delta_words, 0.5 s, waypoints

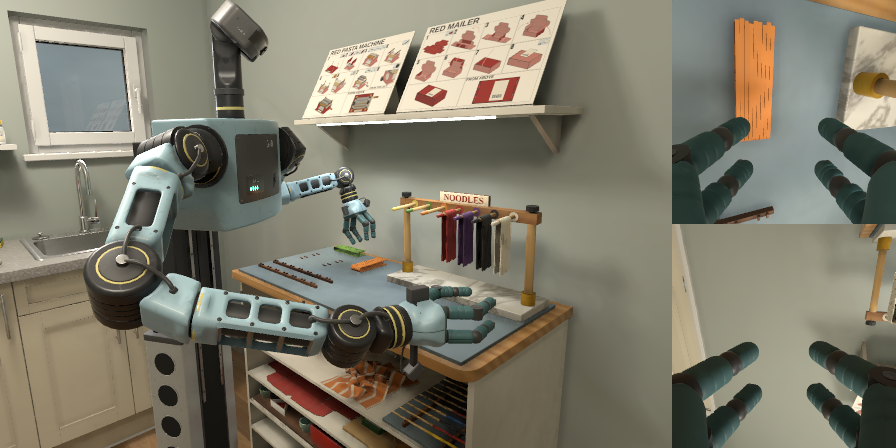R 212 275 659, 92 0 40, -40 0 92, 36, tips 18 -26 131, 19 26 131, -19 26 131, -19 -26 131. L 86 359 1519, 29 93 -21, 66 -36 -66, 49, tips 19 33 131, 19 -32 131, -19 -32 131, -19 33 131. Base. Camera 1368, 0 20 98, 100 2 0

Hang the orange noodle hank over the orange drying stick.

R right 2 down 1 away 1 tipaway 0t501500501i500500500m500501500r500499500 L right 36 down 70 away 36 tipaway 13 cw 4 tipleft 17 open 1t500500500i500500501m500500501r500500501 B500500500
